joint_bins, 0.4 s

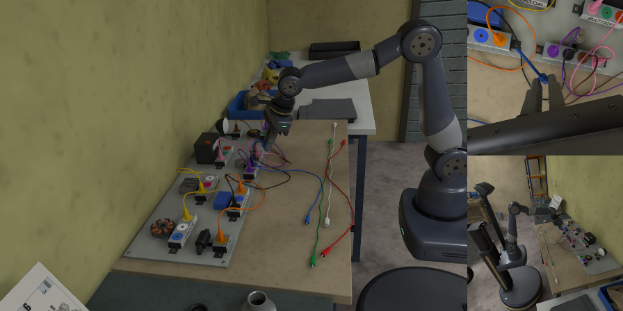R joints -4 24 76 -6 58 -22, 590 22 144, 37 -6 -93, 44 -87 23, 12. Torso joints 392. Base. Camera 372 1089 684, 26 -85 -46, -96 -24 -11

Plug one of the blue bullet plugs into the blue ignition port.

98 135 127 125 95 198 1 128 128 128 128
